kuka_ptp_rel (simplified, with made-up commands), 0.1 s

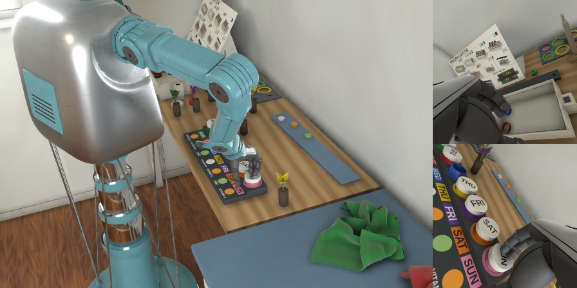R joints 18 92 -86 127 -33 -36 113, 227 -383 70, 1 0 -100, 100 9 1, 54, tips 15 12 125, 21 81 126, 4 81 125. L joints 18 57 -8 112 45 -77 28, 471 400 244, 0 0 -100, -100 -8 0, 47, tips 15 -16 125, 21 -78 126, 4 -78 126. Torso joints 415. Base. Camera -688 -1311 983, 56 64 -52, 72 -69 -8

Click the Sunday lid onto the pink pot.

R: PTP_REL {A1 -0.18, A2 -0.71, A3 -0.08, A4 -0.88, A5 -0.53, A6 0.06, A7 0.44}
R: GRIP(53.7)
L: PTP_REL {A1 0.14, A2 -0.06, A3 -0.11, A4 0.01, A5 -0.07, A6 -0.11, A7 0.04}
L: GRIP(47.0)
